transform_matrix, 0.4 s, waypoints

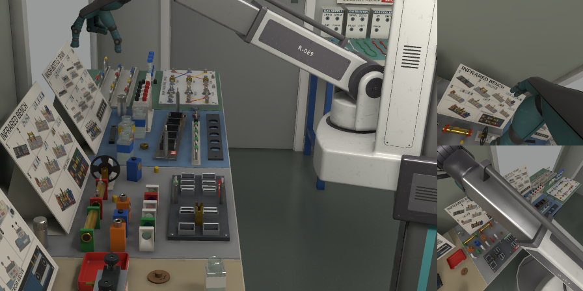R 682 294 434, 0 0 -100, 100 0 0, 93, tips 15 -10 122, 24 103 119, 6 105 123, -9 34 86, -20 36 81. Base. Camera -21 1790 849, 23 -90 -38, -96 -26 3
matrix: 0.000 1.000 0.001 0.682 1.000 0.000 -0.002 0.294 -0.002 0.001 -1.000 0.434; gripper: 0.093; thumb: 0.015 -0.010 0.122; index: 0.024 0.103 0.119; middle: 0.006 0.105 0.123; ring: -0.009 0.034 0.086; little: -0.020 0.036 0.081
base: 0.000 0.000 0.000

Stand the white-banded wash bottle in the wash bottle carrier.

matrix: -0.004 1.000 0.002 0.674 1.000 0.004 -0.002 0.300 -0.002 0.002 -1.000 0.430; gripper: 0.091; thumb: 0.015 -0.004 0.122; index: 0.024 0.099 0.121; middle: 0.006 0.099 0.123; ring: -0.009 0.031 0.078; little: -0.018 0.033 0.071
